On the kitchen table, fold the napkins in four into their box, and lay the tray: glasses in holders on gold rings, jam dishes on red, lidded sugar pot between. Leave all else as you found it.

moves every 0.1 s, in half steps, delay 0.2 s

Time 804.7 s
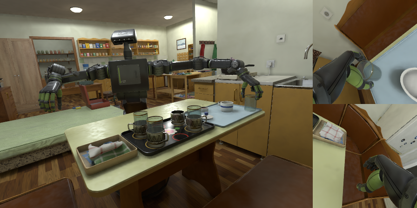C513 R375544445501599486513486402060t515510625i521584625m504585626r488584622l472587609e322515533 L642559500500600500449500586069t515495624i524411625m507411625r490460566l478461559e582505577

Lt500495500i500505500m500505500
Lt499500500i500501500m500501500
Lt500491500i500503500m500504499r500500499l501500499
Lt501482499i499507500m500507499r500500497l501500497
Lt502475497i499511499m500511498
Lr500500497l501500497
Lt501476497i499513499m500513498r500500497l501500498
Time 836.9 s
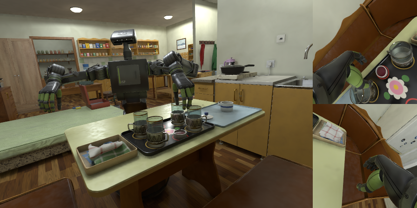C513 R374544445502599486513486402060t515510625i521584625m504585626r488584622l472587609e322516533 L526544426501600500465501593062t515492624i524415625m506415626r490460566l479461560e555513514

L556496573500492500500
L557498577500492500500
L559498579501492502500t500501500m500499500e550492578
L557500577501492502500e543486576
L559500579503492500500
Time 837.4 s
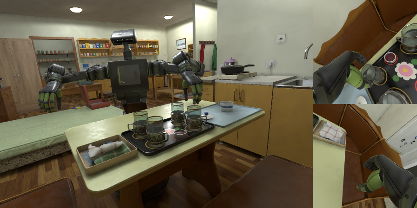C513 R374544445502599486513486402060t515510625i521584625m504585626r488584622l472587609e322516533 L541543444500600499460501592062t515492624i524415625m506415626r490460566l479461560e569514531

L559500579500490500500
L557500577500492500500i499499500
L556500576501492502500
L555502574501492502500i500499500
L555508574500494500500
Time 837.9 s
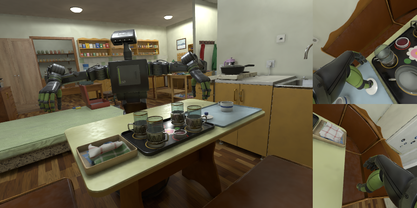C513 R374544445502599486513486402060t515510625i521584625m504585626r488584622l472587609e322516533 L556544465500600499453501588063t515492624i524414626m506414626r490460566l479461560e579511554

L556512576502494499500t500501500
L558514575502494499500
L555514572500494500500
L555514572500494500500
L555514572501494502500i500499500m500499500
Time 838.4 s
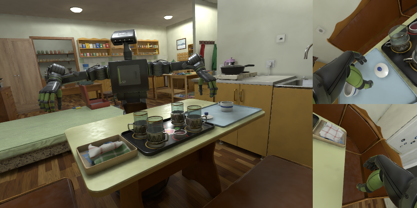C513 R375544445502599486513486402060t515510625i521584625m504585626r488584622l472587609e322516533 L573547487500600500447500585064t515493624i524414626m506414626r490460566l479461560e581504584

L554516570501494502500
L554514570500494500500
L554514570500494500500
L554516570500494500500e472486562
L555516572500494500500e471490560
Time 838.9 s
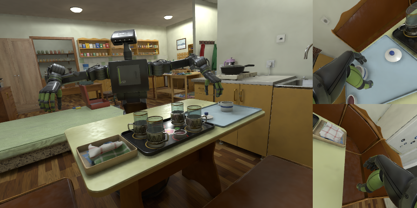C513 R375544445502599486513486402060t515510625i521584625m504585626r488584622l472587609e322516533 L586551504500600500443500582065t515493624i524413626m506413626r490460566l479461560e577498601

L555516572500494500500e471492552
L556514570500494500500e472492546
L555516569500494500500t500501500m500499500e472492544
L552518566500494500500e477498534
L546522558502496499500
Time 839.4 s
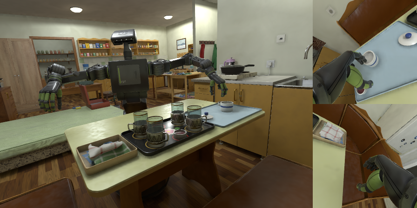C513 R375544445502599486513486402060t515510625i521584625m504585626r488584622l472587609e322516533 L602556525499600499438500578065t515493624i524413626m506413626r490460566l479461560e567494618

L537526548
L528530534500498500500
L520532523
L513530515
L508520509
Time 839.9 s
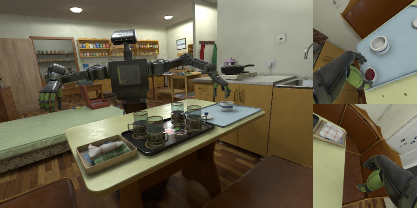C513 R375544445502599486513486402060t515510625i521584625m504585626r488584622l472587609e322516533 L612563538499600500436500576066t515494624i524413626m506412626r490460566l479461560e564495622

L505512506
hold
hold
L499498498
hold
